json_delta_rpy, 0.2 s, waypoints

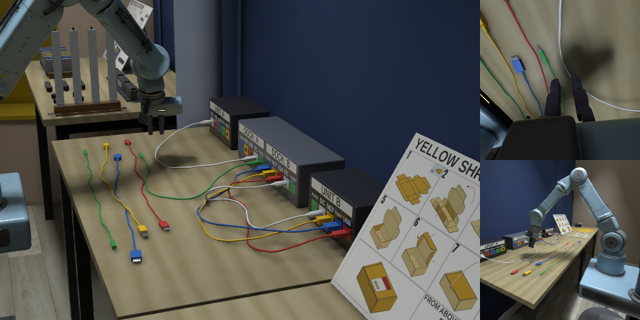R 522 135 88, 6 25 -97, 97 -23 0, 17. Base. Camera 125 -1620 608, 32 89 -32, 94 -34 0

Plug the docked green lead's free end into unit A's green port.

{"arm": {"position": {"x": -23.3, "y": 24.9, "z": -4.0}, "rotation": {"roll": 0.0, "pitch": 0.0, "yaw": 9.0}}, "base": {"forward": 0.0, "left": 0.1, "turn_left": 0.0}}
